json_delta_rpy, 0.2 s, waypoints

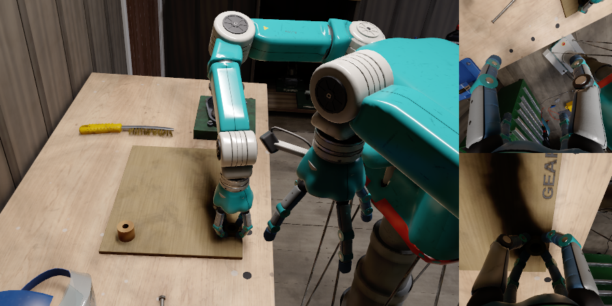R 417 -52 903, 0 0 -100, -50 87 0, 29, tips 0 -21 124, 22 0 124, 0 22 124, -21 0 124. L 389 229 1182, 0 0 -100, 0 -100 0, 126, tips 0 73 123, 73 0 123, 0 -73 123, -73 0 123. Camera 655 617 1628, -26 -76 -59, -96 28 5

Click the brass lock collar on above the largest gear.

{"right": {"position": {"x": 0.1, "y": -0.7, "z": -2.4}, "rotation": {"roll": 0.0, "pitch": 0.1, "yaw": 0.5}, "grip": 0.09, "thumb": {"thumb_x": 0.0, "thumb_y": 18.0, "thumb_z": -10.0}, "index": {"index_x": -23.0, "index_y": 0.0, "index_z": -13.0}, "middle": {"middle_x": 0.0, "middle_y": -25.0, "middle_z": -14.0}, "ring": {"ring_x": 24.0, "ring_y": 0.0, "ring_z": -14.0}}, "left": {"position": {"x": 0.3, "y": -0.2, "z": 0.0}, "rotation": {"roll": 0.0, "pitch": 0.1, "yaw": 0.0}}}
